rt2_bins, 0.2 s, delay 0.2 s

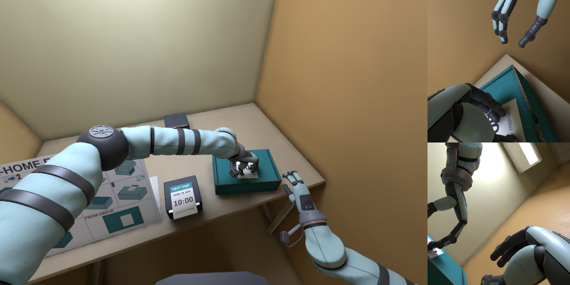R 403 -252 932, 84 4 -55, 55 3 84, 22, tips 12 22 104, 18 56 105, 3 57 105. L 475 -143 890, -3 -3 -100, -35 93 -2, 28, tips 13 -19 104, 18 -59 106, 4 -60 105. Base. Head -2 40. Camera 126 -5 1402, 70 -3 -71, -3 -100 0

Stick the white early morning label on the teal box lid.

0 128 128 128 128 128 128 186 128 128 128 128 128 128 128 128 128 154 130 130 128 128 128 165 128 128 128 128 128 128 128 128 128 128 128 128 128 128
